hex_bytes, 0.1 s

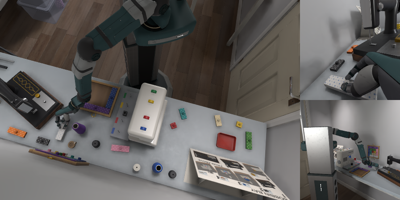R -461 1103 211, -13 59 -79, -99 0 17, 2, tips 15 33 124, 16 57 125, 7 44 68. Base. Camera 1141, 5 94 33, 100 -5 0

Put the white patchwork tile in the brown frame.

8B87FB776800800800FFC8008008008008008008008017F4800800800
